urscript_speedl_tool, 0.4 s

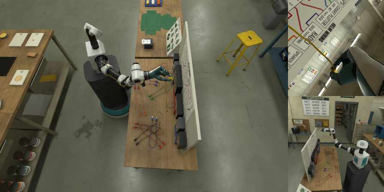R 131 862 588, 84 -9 -54, 54 0 84, 4, tips 16 32 124, 16 58 125, 7 45 63, -10 43 55, -22 42 50. Base. Camera 1562, -4 88 47, 100 5 0

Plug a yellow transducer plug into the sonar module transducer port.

speedl(in_tool([0.000, 0.000, 0.000, 0.00, 0.00, 0.00]), a=5)
rq_move(255)
set_thumb([0.000, 0.000, 0.000])
set_index([0.000, 0.000, 0.000])
set_middle([0.000, 0.000, 0.000])
set_ring([0.000, 0.000, 0.000])
set_little([0.000, 0.000, 0.000])
set_base([0.000, 0.000, 0.000])
